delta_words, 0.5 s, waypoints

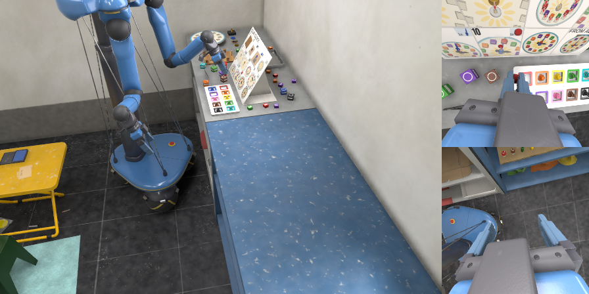R -388 1112 1385, 43 90 6, 14 0 -99, 94. L -17 1010 1919, 41 91 -7, -5 -5 -100, 11. Base. Camera 1884, -3 63 77, 100 4 0

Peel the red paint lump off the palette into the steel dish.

R right 0 L right 12 up 23 away 117 tipaway 2 tipright 5 close 11 B500500500
